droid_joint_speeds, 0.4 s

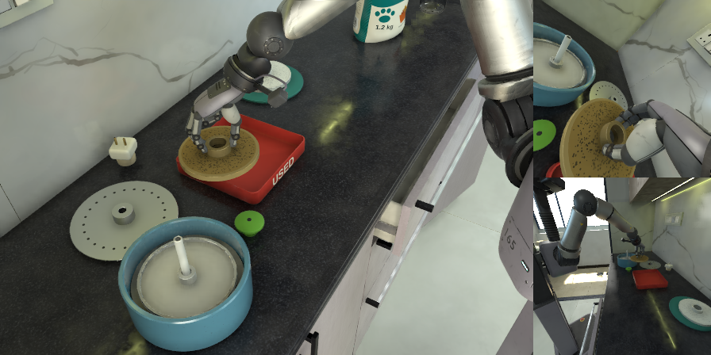R joints 164 28 -5 107 -31 -20 1, 520 -268 978, 0 1 -100, 100 7 0, 34, tips 13 15 104, 20 62 106, 4 62 106, -9 36 47. Torso joints 690. Base. Camera 467 378 1492, -3 -73 -68, -100 7 -3

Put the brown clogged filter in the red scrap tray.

[0.09, 0.59, -0.33, -0.15, -0.25, -0.02, -0.43, 0.76, 0.000, 0.000, 0.000, 0.000, 0.000, 0.000, 0.000, 0.000, 0.000, 0.000, 0.000, 0.000, 0.001, 0.000, 0.000, 0.000]
